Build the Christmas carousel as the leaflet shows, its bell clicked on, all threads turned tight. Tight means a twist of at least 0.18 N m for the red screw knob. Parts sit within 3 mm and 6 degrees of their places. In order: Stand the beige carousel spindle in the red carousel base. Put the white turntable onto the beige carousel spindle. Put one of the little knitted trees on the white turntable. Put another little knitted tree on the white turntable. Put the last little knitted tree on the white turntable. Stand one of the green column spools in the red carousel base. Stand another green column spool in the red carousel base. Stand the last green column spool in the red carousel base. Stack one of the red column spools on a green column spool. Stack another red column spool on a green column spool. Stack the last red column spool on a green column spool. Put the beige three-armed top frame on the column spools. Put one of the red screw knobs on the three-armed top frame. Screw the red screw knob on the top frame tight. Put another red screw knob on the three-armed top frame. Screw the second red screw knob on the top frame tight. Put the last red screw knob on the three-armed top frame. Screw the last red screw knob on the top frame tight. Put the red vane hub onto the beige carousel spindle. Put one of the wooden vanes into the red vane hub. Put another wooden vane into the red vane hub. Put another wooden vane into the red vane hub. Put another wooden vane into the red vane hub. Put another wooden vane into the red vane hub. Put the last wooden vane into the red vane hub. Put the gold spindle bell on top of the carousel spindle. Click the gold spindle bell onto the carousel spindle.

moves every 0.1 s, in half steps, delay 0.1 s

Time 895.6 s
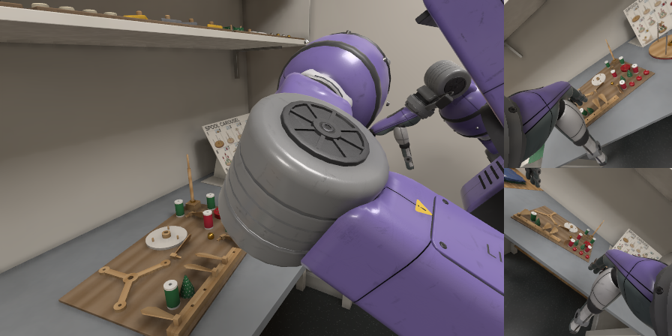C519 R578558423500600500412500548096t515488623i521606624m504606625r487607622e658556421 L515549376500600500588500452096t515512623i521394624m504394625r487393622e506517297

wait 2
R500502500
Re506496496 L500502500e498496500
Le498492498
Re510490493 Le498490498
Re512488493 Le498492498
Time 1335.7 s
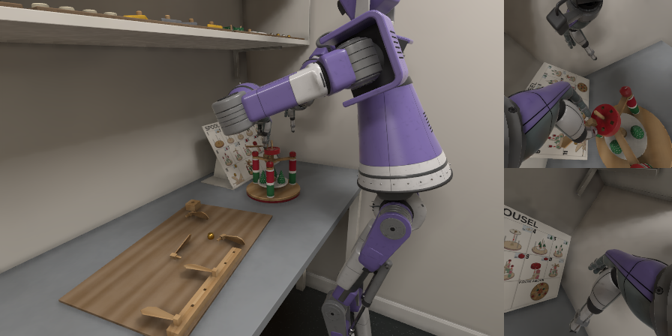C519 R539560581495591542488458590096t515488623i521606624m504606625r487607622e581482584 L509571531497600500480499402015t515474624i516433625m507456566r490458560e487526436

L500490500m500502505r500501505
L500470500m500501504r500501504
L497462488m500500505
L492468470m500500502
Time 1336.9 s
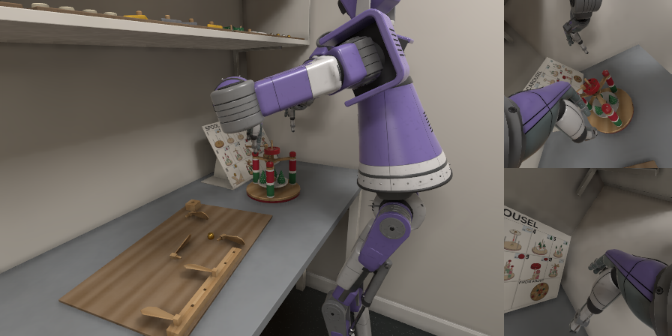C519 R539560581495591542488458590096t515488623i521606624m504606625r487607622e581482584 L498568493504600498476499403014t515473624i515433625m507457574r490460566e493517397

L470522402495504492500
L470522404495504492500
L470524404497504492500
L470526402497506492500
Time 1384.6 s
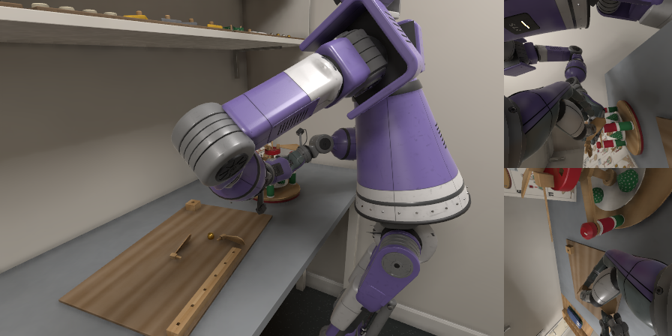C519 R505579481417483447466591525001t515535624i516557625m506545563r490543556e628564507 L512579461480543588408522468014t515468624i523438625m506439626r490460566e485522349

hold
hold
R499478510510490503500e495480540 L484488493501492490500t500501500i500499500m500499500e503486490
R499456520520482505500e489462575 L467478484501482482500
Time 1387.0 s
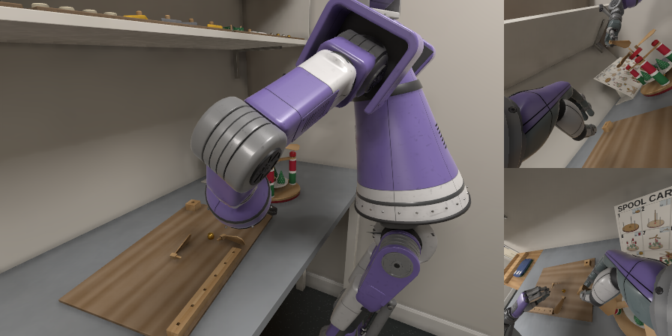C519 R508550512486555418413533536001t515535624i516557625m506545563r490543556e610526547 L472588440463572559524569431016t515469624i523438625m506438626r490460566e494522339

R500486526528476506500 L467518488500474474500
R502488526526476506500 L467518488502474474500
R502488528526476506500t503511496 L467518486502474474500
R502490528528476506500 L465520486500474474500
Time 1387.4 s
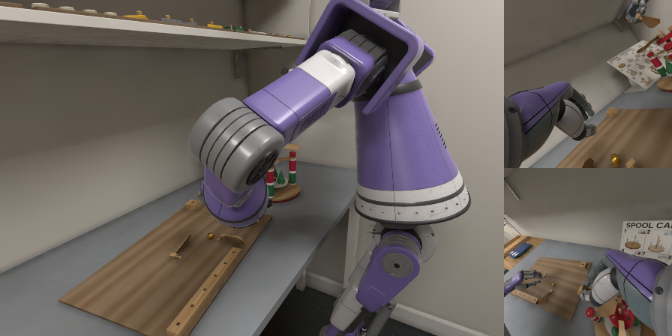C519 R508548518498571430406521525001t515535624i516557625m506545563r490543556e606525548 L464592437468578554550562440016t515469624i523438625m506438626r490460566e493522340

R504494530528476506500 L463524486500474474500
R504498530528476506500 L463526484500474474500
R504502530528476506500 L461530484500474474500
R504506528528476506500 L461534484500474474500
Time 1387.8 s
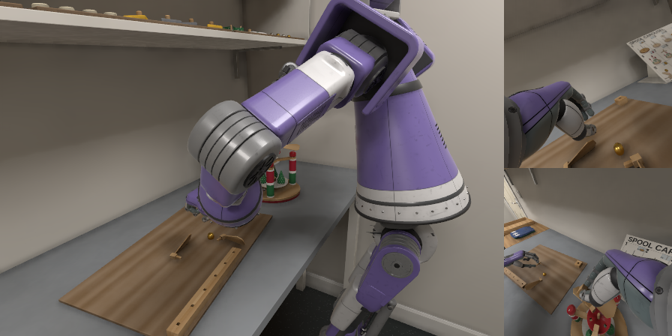C519 R509548525505585447401512511001t517535624i516557625m506545563r490543556e603523549 L457598434474584548572550452016t515469624i523438625m506438626r490460566e492523342

R504512528528476506500 L465540486500474476500
R506518526528476506500 L471542488501478480500
R506526524526476506500 L484528493501488490500
R505532520528476506500t500510497
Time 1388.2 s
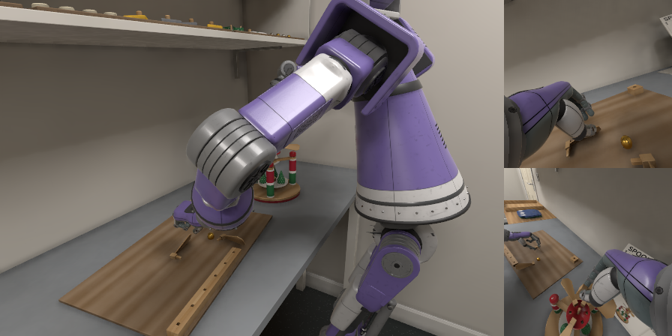C519 R510551532508594467400507494001t517535624i516557625m506545563r490543556e602523549 L450607431480587546587537467016t515469624i523438625m506438626r490460566e491527344

R507538514528476506500
R506544508528476506500
R506550504526478506500
R504550500522480505500
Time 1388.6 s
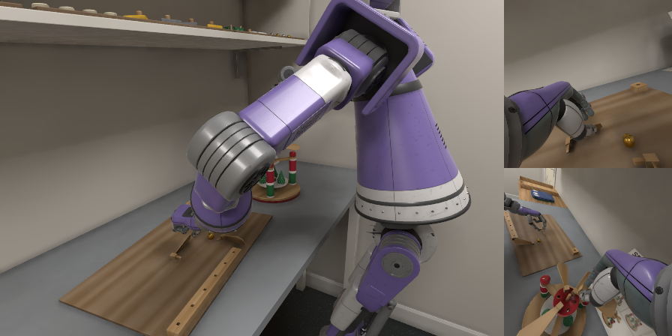C519 R512560536508599489403505477001t516535624i516557625m506545563r490543556e604525548 L450607431480587546587537467016t515469624i523438625m506438626r490460566e491527345

R502530498512488503500
hold
R500500500
hold
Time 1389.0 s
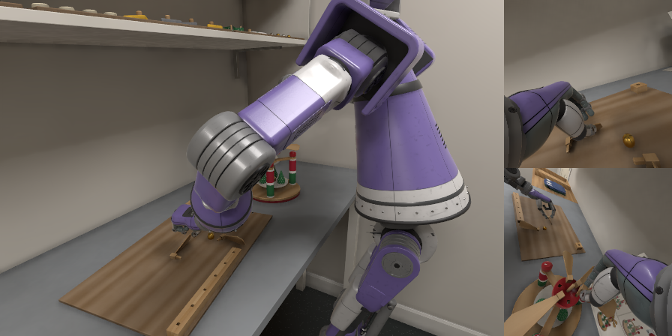C519 R512566536506600498405505471001t516535624i516557625m506545563r490543556e605526548 L450607431480587546587537467016t515469624i523438625m506438626r490460566e491527344

R502502502500500502500
R506504504501496508500
R510506503499494516500
R508506501499496512500
R504506500
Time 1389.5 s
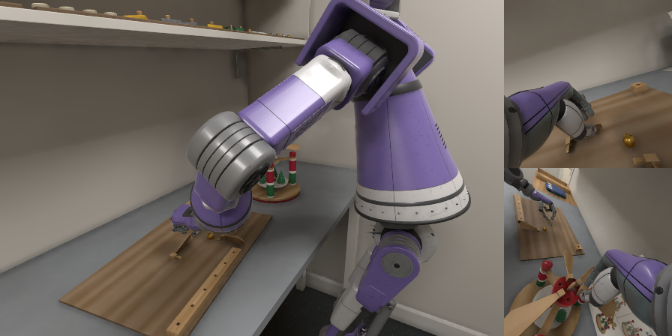C519 R513567537499600498405498468001t516535624i516557625m506545563r490543556e610525548 L450607431480587546587537467016t515469624i523438625m506438626r490460566e491527345

R500508500
R498510500
hold
hold
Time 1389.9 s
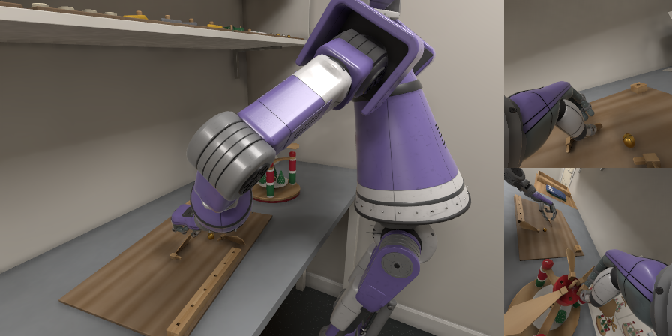C519 R513568536498600498405497468001t516535624i516557625m506545563r490543556e610526547 L450607431480587546587537467016t515469624i523438625m506438626r490460566e491527344

R502498500
R500492500
hold
hold
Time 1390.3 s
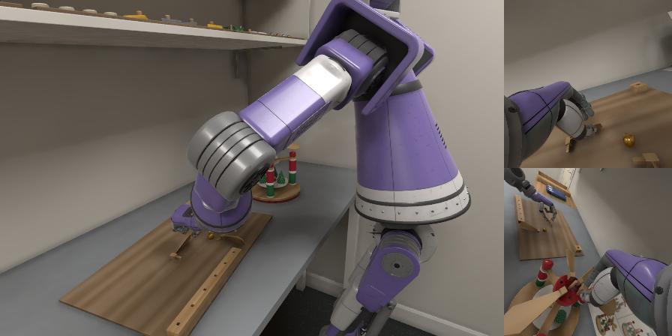C519 R513567537498600498405497468001t516535624i516557625m506545563r490543556e610525548 L450607431480587546587537467016t515469624i523438625m506438626r490460566e491527345

hold
R502498498498502502500
R502496496498506504500
R500500498
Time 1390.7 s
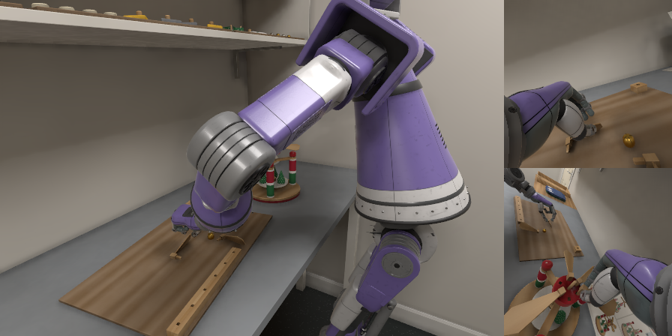C519 R513567536497600497405496469001t516535624i516557625m506545563r490543556e611525548 L450607431480587546587537467016t515469624i523438625m506438626r490460566e491527345

R500506500
R500508500
R500508500
hold
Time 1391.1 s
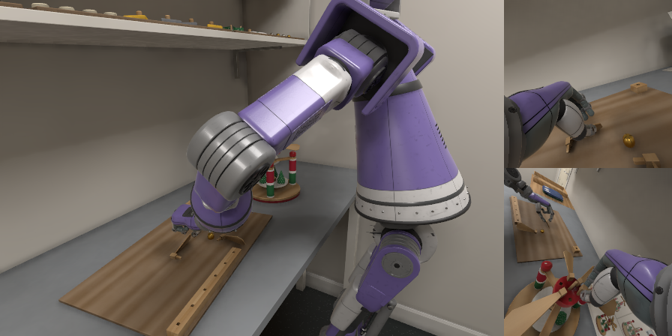C519 R513568536496600497405496470001t516535624i516557625m506545563r490543556e611525547 L450607431480587546587537467016t515469624i523438625m506438626r490460566e491527344

R500502500
hold
hold
R498506500
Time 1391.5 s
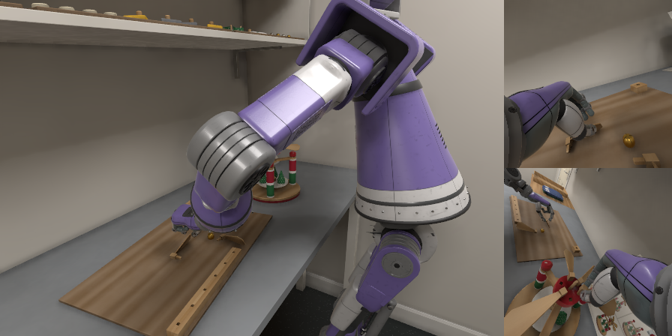C519 R513568536496600497405496470001t516535624i516557625m506545563r490543556e611526547 L450607431480587546587537467016t515469624i523438625m506438626r490460566e491527344

R498512500
R498516500500496500500
R498514500500492502500
hold
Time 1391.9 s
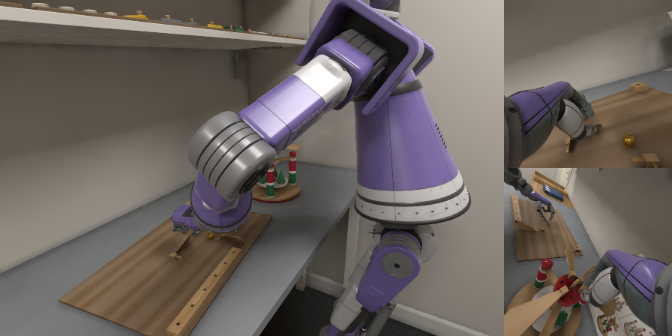C519 R513571536496600497405495468001t516535624i516557625m506545563r490543556e610527547 L450607431480587546587537467016t515469624i523438625m506438626r490460566e491527344

R500502500500498500500
hold
hold
L496516502498502500500
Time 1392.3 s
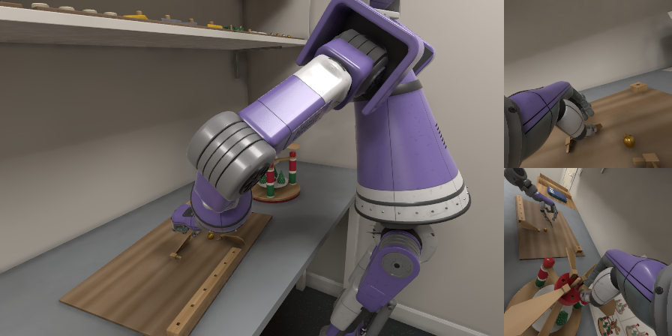C519 R513571536496600497406495467001t516535624i516557625m506545563r490543556e610527547 L450607431480587546587537467016t515469624i523438625m506438626r490460566e491527344

L490534505
L488540505
L488534505
L492522503
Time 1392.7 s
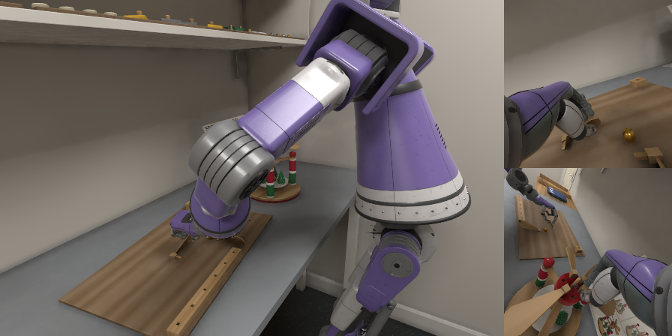C519 R513571536496600497406495467001t516535624i516557625m506545563r490543556e610527547 L448614432480587545586537466016t515469624i523438625m506438626r490460566e491532348

hold
hold
hold
Rt501505498i501494498 Lt500495500i500504500m500506500
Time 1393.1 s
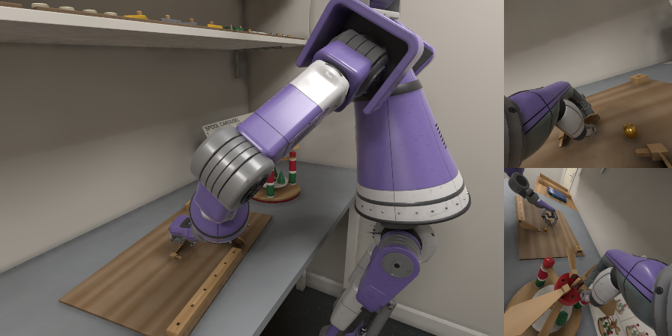C519 R513571536496600497406495467001t516535624i516557625m506545563r490543556e610527547 L447615432480587545586537466016t515469624i523438625m506438626r490460566e491533349

Rt501500500i500499500
Rt500499500i500501500 Li500505500m500506500
Rt500499500i500502500 Lt500496500i500505500m500506499
Rt500498500i500502500 Lt500496500i500505500m500506500
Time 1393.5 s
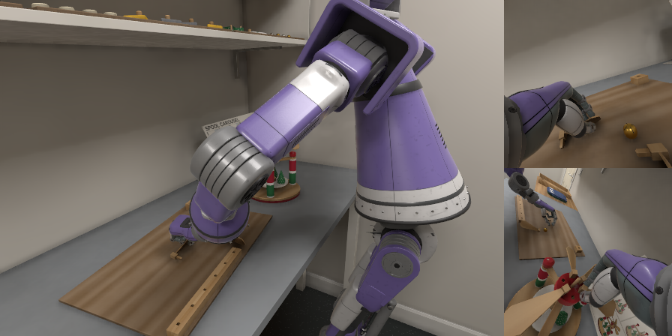C519 R513571536496600497406495467004t516533624i516559626m506545563r490543556e610527547 L447615432480587545586537466005t515463624i523443625m506445626r490460566e491532349

Rt500498500i500503500 Lt500496500i500505500
Lt500501500i500505500m500500499
Ri499502500m500499504r500498504 Lt500496498i500501499m499503498
Rr500499505 Lt501491497i499502498m499505497r500500497
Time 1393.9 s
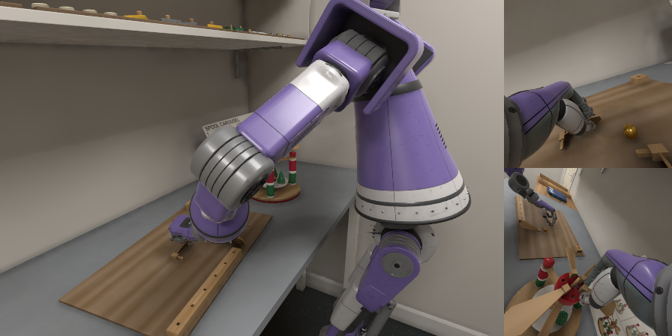C519 R513571536496600497406495467007t516531624i516562626m506544564r490543557e610527547 L447615432480587545586537466001t515463625i524448626m506447625r490460566e491532349

Ri499501500r500499505 Lt501487496i499502498m499506498
Rm500500507r500499505 Lr500500497
Rm500500506r500499505 Lt501491496i499504498m500506497r500500497
Rr500499504 L500492500t501491497i499505498r500500497
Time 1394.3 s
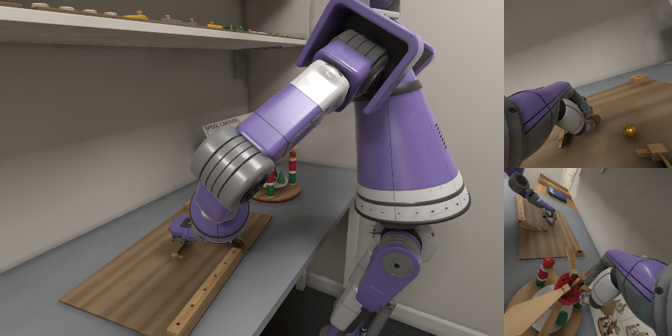C519 R513571536496600497406495467007t516531624i515563626m506543572r490541564e610527547 L447615432480587545586537466000t515460624i523446625m506447626r490460562e491532349

Rt499499501m500500502 L500476500r500500497
Rt499499500 L500466500i499504499r500500497
Rm500500501 L500464500
L504462504500500502500r500499498
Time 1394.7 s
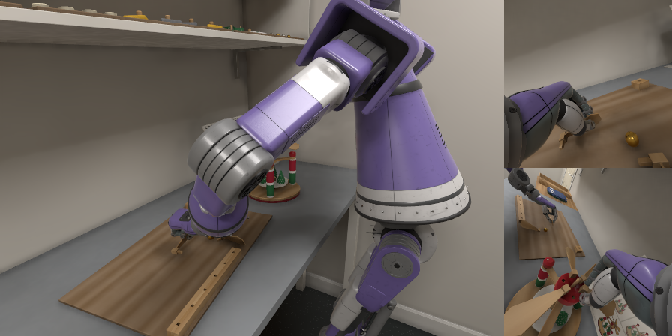C519 R513571536496600497406495467008t515531624i515563626m507543574r490541566e610527547 L447609432480587545586537466000t515460624i523446625m506448625r490460558e490528346

L511458511502500506500
R500490500 L524452527505502512500
R500470500e498482506 L539446542505502520500t500491497r500499499
R498458494500502498500 L549446553508502526500e495516516
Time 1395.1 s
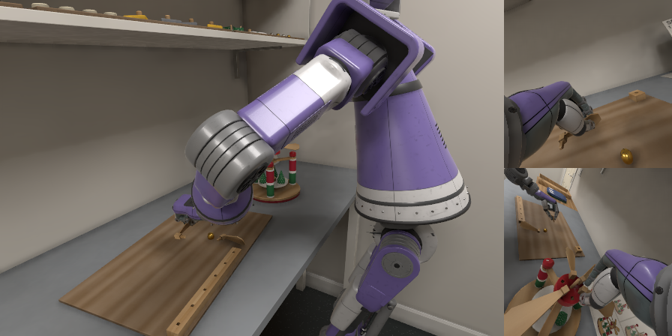C519 R513569536496600497406495467008t515530624i515563626m507543574r490541566e610526547 L452598437473584547582546466000t515460624i523446625m506448625r490459557e491527345

R491454485500508494500 L556448561510502529500
R480460467499514488500 L554454561510502531500r499499499
R469462452497520484500 L554458559510502533500
R462470440497524482500 L552462557512502533500
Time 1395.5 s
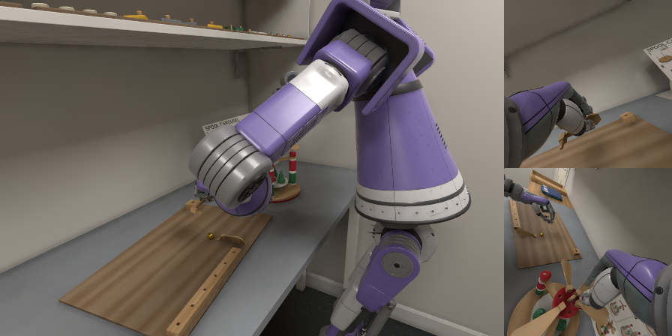C519 R509559529504600495403502476008t515530624i515563626m507543574r490541566e602525549 L463587451455572553569566469000t515460624i523446625m506448625r489457556e490535351

R462478440497526480500 L552466557512502533500
R464484442495526480500 L552468557512502533500e505554554
R466486446497526480500 L552470557510502533500
R466490446497528478500 L552470559510502533500
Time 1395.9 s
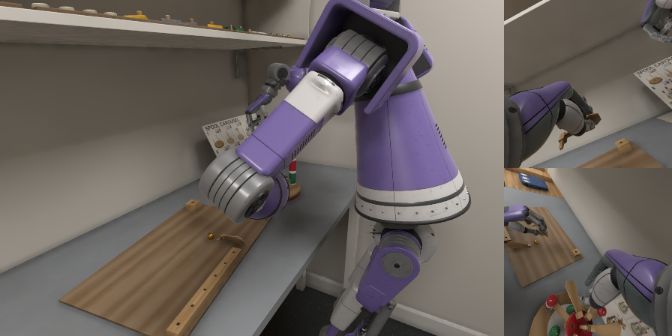C519 R502555516517598491402517495008t515530624i515563626m507543574r490541566e584527547 L474579464440554559549583474000t515460624i523446625m506448625r489457556e491547362

R466494446497528478500 L554470561512502533500
R469498448497526480500 L554472563512502533500
R469498448497526480500 L560474566510502533500e517542575
R466500446495526480500 L560478568508502530500e517536579
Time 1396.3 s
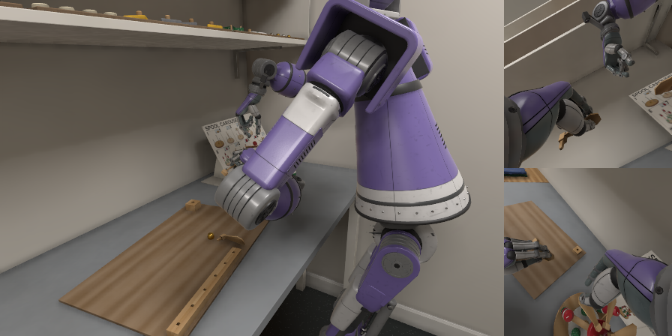C519 R495554504530594483407533515008t515530624i515563626m507543574r490541566e566527541 L486572478429532563526595481000t515460624i523446625m506448625r489457556e496558377

R466504444495526480500 L558482568508502526500e523532577
R464510440497526480500 L552494561507502522500
R462516436497524482500e435484460 L539510546505502516500
R466526442497522484500e446482465 L526516528503502510500
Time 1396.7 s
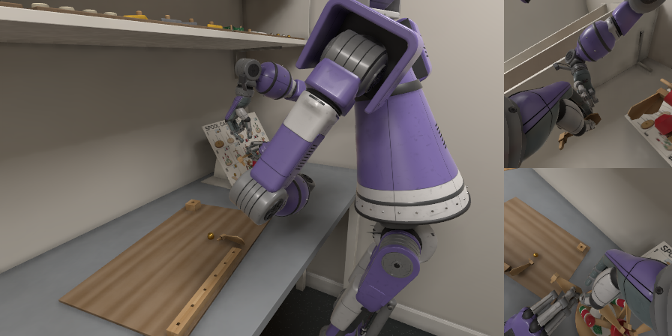C519 R488556490540588473418547531008t515530624i515563626m507543574r490541566e551525532 L497570491426516565509599486000t515460624i523446625m506448625r489457556e501564392

R477532459499516488500e466498472
R486528477498510494500
R495514490 L500500500
R500504500500500500500
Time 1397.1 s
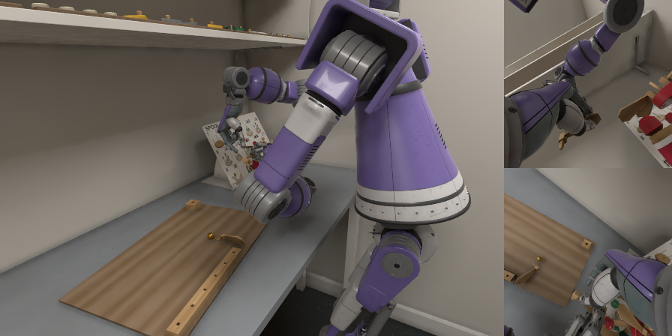C519 R485561484543585468424553538008t515530624i515563626m507543574r490541566e546525528 L498571492426514565507599486000t515460624i523446625m506448625r489457556e502565394

hold
R500500500
R502508496502500494500t500498500i500503500
R505524492503502482500e483496485
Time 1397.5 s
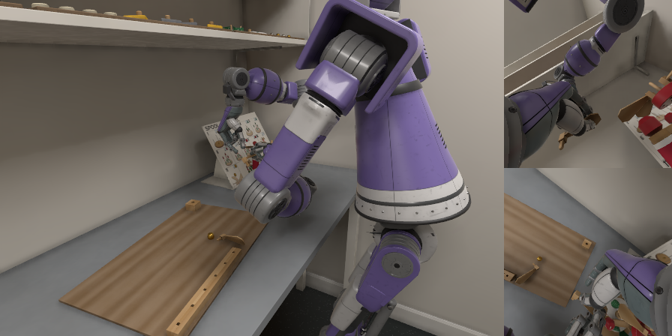C519 R485562484545584469425554538008t515530624i515563626m507543574r490541566e546526527 L498571493426515565507599486000t515460624i523446625m506448625r489457556e502565394

R511534489503502480500i500502500e483490489
R515532489e498496500
R515522491500500498500 L500500500t499491497
R510510497
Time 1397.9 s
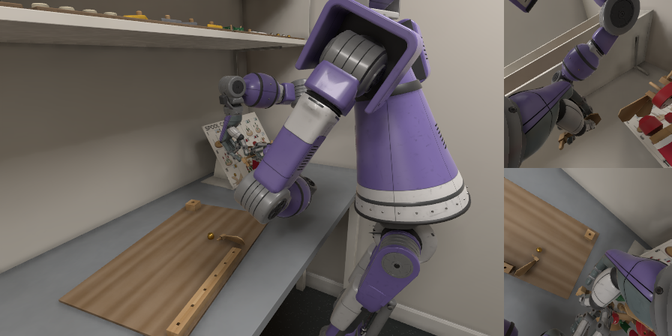C519 R488568482552580470430560539011t515529624i515565626m507543574r490541566e544525526 L498571492426515565507599486000t515460624i523446625m506448625r489457556e502565394

hold
hold
hold
Rt500505500i500494500
hold
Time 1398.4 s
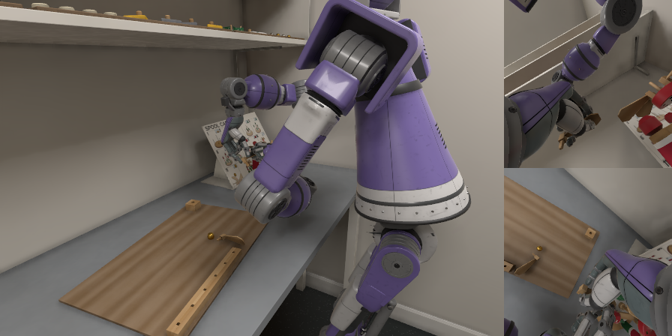C519 R488569482552580470430560539010t515529624i515564626m507543574r490541566e545525526 L498571492426515565507599486000t515460624i523446625m506448625r489457556e502565394

Ri500494500
Rt500504500i501494500
Ri501494500
Rt500499500i500498499
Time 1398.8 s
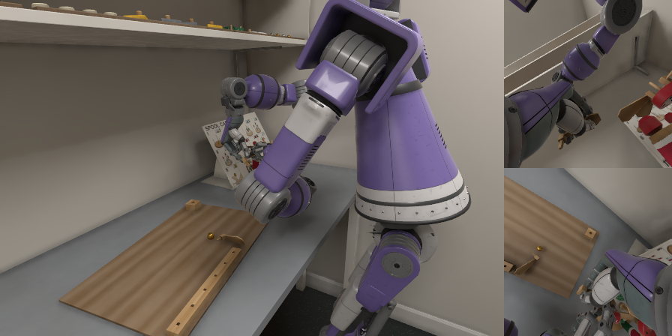C519 R488569482552580470430560539002t515533625i516558626m507543574r490541566e545525526 L498571492426515565507599486000t515460624i523446625m506448625r489457556e502565394

Rt501504499i501494498
Rt501509497i501491496m500500497r500500497
Rt501513496i502489496
Rt501512496m500500497r500500497
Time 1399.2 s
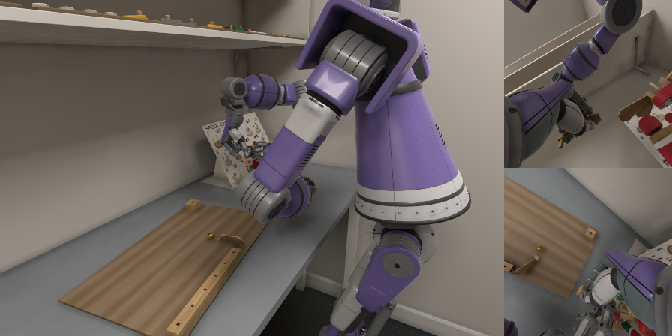C519 R488569482552580470430560539001t515534624i516556625m507543572r490541563e545525526 L498571492426515565507599486000t515460624i523446625m506448625r489457556e502565394

Ri502489496m500500497r500500497
Rm500500497
Rm500500497r500500497
hold
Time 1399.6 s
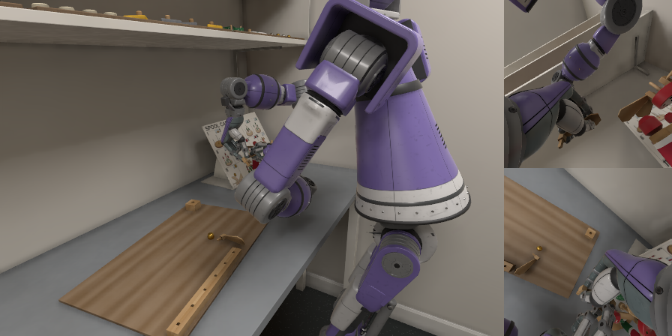C519 R488569482552580470430560539001t515534624i516556625m507544568r490541560e545525526 L498571492426515565507599486000t515460624i523446625m506448625r489457556e502565394

Rm500500497r500501497
hold
hold
Rm500500497r500501498 Lt500496499i500502499m500503499
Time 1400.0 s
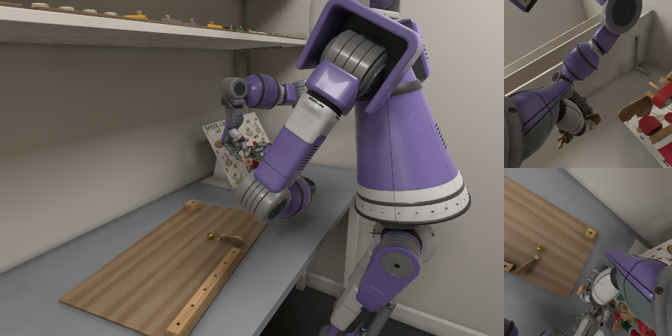C519 R488569482552580470430560539001t515534624i516556625m507544566r490542557e545525526 L498571492426515565507599486000t515460624i523446625m506448625r489457556e502565394

Lt499500500i500501500m500501500
Lt500501500i500499500m500499500
Rt502511497m500501499r500501500 Lt500501500i500498500m500498500
Lt500502500i500497500m500497500
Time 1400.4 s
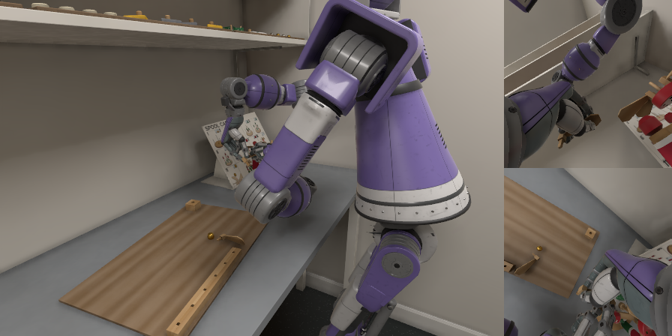C519 R488569482552580470430560539001t515534624i516556625m507544563r490543556e545525526 L498571492426515565507599486002t515462624i523445625m507446625r489457556e502565394

Lt500502500i500497500m500497500
Lt500505500i500495500m500493500r500501504
Lr501502506
Li500497500r501503507
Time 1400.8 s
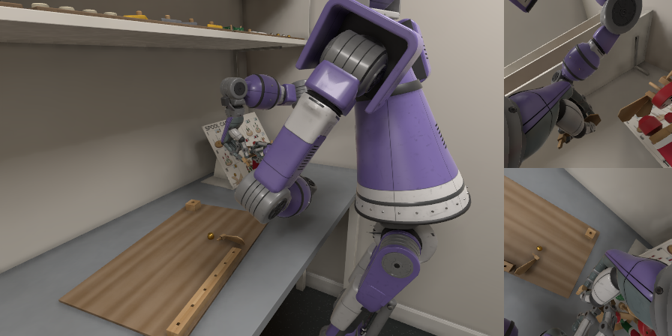C519 R488569482552580470430560539001t515534624i516556625m507545563r490543556e545525526 L498571492426515565507599486011t514466624i523440625m507440625r489458559e502565394

Lr500501505
Li500499500r500500504
hold
L508498494
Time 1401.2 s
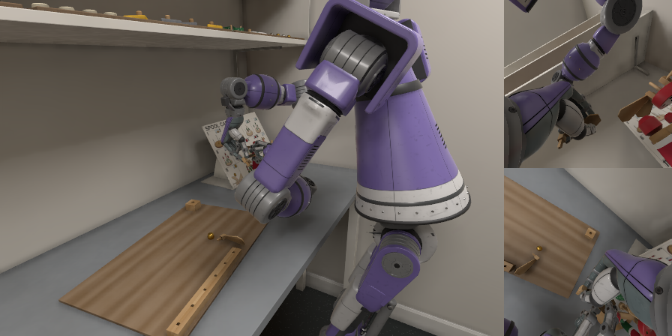C519 R488569482552580470430560539001t515534624i516556625m507545563r490543556e545525526 L498571492426515565507599486014t515467624i523439625m507439625r490460565e502565394

L521496481r500500501
L530494472
L532494470
L525496478
